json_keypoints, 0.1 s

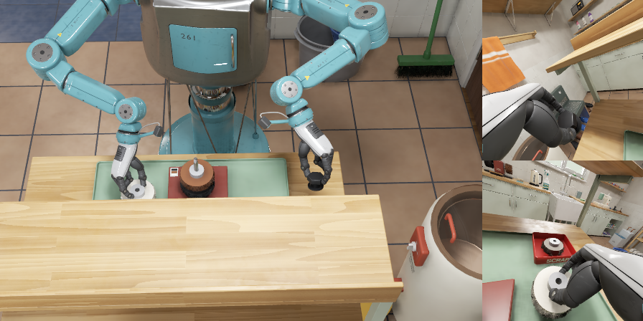R 585 -145 74, 22 32 -92, 83 -56 0, 18, tips 15 24 124, 16 70 125, 6 44 68. L 628 328 257, 40 7 -91, -53 -79 -29, 19, tips 15 -24 124, 15 -71 125, 6 -45 63. Base. Camera 1506 192 1572, -57 -3 -82, -7 100 1
{"right": {"points": [558.1, -183.8, 184.1, 568.9, -134.3, 73.6, 600.2, -155.4, 73.7], "thumb": [15.3, 24.1, 123.9], "index": [16.0, 69.9, 125.1], "middle": [6.4, 43.6, 67.5]}, "left": {"points": [580.1, 320.3, 367.2, 617.4, 312.6, 251.8, 638.4, 343.7, 263.1], "thumb": [14.7, -23.9, 123.9], "index": [14.5, -70.9, 125.1], "middle": [6.4, -45.2, 62.6]}, "base": [0.0, 0.0, 0.000]}

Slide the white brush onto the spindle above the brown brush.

{"right": {"points": [554.6, -168.9, 227.1, 570.3, -123.1, 116.7, 589.7, -135.4, 116.7], "thumb": [16.8, 44.8, 117.8], "index": [18.4, 49.7, 119.4], "middle": [6.4, 43.6, 64.5]}, "left": {"points": [579.9, 320.3, 367.4, 621.3, 318.6, 254.1, 634.1, 337.7, 261.1], "thumb": [16.3, -44.8, 117.9], "index": [17.6, -49.9, 119.0], "middle": [6.5, -45.2, 62.5]}, "base": [-0.2, 0.0, 0.000]}
